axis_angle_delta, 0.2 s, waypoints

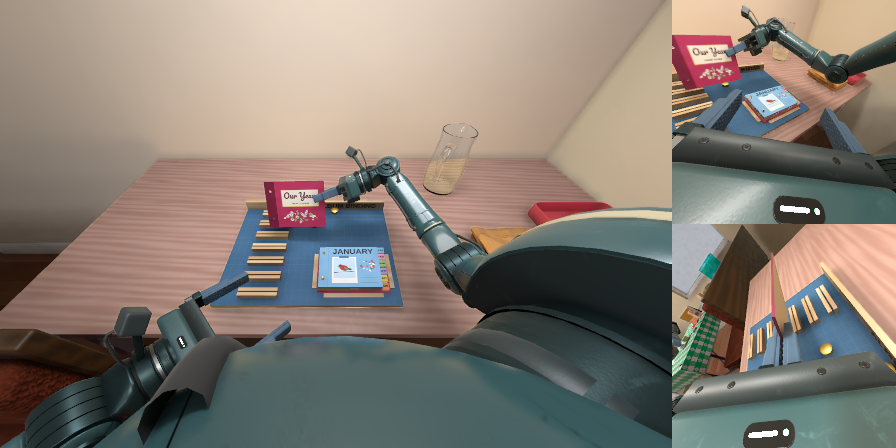R 567 -213 919, 32 88 -34, 78 -45 -43, 2. L 295 3 983, 32 -93 -20, -95 -32 1, 110. Base. Head -27 46. Camera 101 -36 1331, 62 -31 -72, -45 -89 0

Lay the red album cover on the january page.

right position: -4.0 -1.5 -0.6; rotation: 0.36 0.93 -0.07 10.1; gripper: 0.0
left position: 0.0 0.0 0.0
base: 0.0 0.0 0.0
head: 0.1 0.0
